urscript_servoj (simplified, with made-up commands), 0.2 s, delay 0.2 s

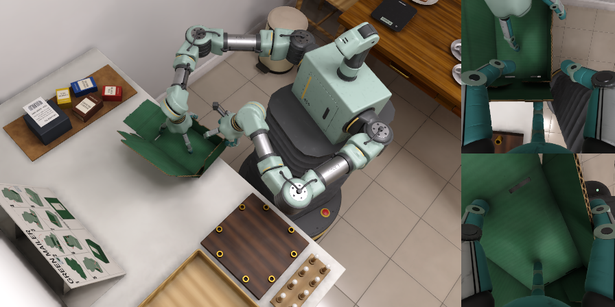R joints 87 36 -94 87 133 -117 -54, 506 -231 24, -19 -9 -98, -80 59 11, 142, tips 0 -83 146, 73 42 146, -71 41 147. L joints 91 12 -81 112 -127 91 -53, 428 -106 144, 17 -41 -90, -62 -75 22, 74, tips 0 45 147, 39 -22 146, -39 -23 147. Torso joints 258. Base. Camera 953 569 1489, -33 -38 -86, -86 50 11
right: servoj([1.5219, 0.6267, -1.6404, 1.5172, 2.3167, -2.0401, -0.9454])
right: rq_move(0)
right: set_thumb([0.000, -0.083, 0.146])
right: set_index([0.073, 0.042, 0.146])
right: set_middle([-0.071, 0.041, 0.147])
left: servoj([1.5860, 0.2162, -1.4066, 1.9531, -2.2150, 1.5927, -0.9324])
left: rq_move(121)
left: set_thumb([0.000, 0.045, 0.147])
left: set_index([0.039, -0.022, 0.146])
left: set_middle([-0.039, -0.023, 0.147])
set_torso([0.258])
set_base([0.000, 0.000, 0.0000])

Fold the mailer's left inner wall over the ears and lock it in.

right: servoj([1.5108, 0.6040, -1.6724, 1.4917, 2.3227, -2.0599, -0.9341])
right: rq_move(14)
right: set_thumb([0.000, -0.079, 0.148])
right: set_index([0.071, 0.041, 0.147])
right: set_middle([-0.062, 0.034, 0.151])
left: servoj([1.5874, 0.4146, -1.3472, 2.1216, -2.1654, 1.6388, -0.9838])
left: rq_move(112)
left: set_thumb([0.000, 0.048, 0.147])
left: set_index([0.042, -0.024, 0.146])
left: set_middle([-0.041, -0.025, 0.147])
set_base([0.000, 0.000, 0.0001])
